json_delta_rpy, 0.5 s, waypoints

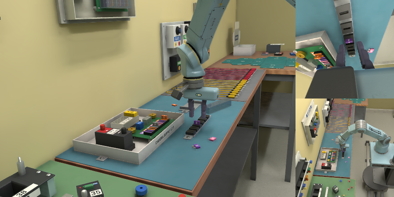R 512 47 46, 0 0 -100, -100 0 0, 28. Base. Camera 230 855 342, 47 -84 -27, -88 -47 -6

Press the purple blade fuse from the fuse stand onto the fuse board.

{"arm": {"position": {"x": -1.4, "y": -0.4, "z": -21.9}, "rotation": {"roll": 0.0, "pitch": 0.0, "yaw": -0.5}}}
